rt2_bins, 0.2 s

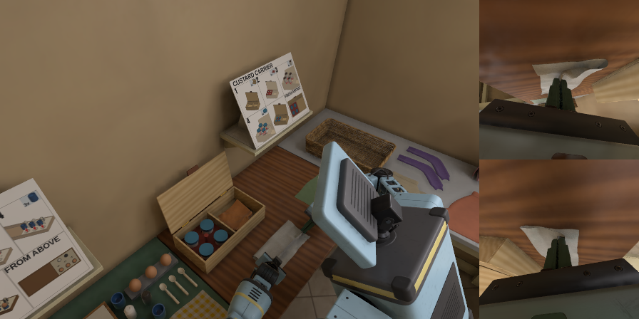R 412 -125 36, 31 42 -85, -94 0 -34, 2. L 416 92 33, 26 -67 -70, 94 1 34, 2. Base. Camera 82 678 1141, 51 -57 -65, -74 -67 0

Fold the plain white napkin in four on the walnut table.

0 126 128 126 128 128 128 254 126 128 127 127 127 128 242 128 128 128
